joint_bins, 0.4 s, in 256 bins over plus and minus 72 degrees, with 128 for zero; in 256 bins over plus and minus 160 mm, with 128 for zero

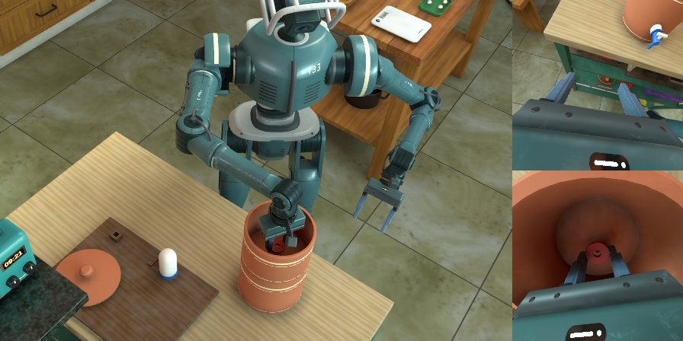R joints 95 14 -93 65 -85 91 30, 559 -66 210, -1 0 -100, 35 -94 0, 40. L joints -18 54 -2 129 -125 47 -7, 399 242 83, 59 -45 -67, -60 -80 1, 80. Torso joints 475. Base. Camera 1485 -303 1571, -65 11 -75, 8 99 8

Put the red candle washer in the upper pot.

124 128 126 128 126 124 128 87 128 128 128 128 128 128 128 185 128 128 128 128
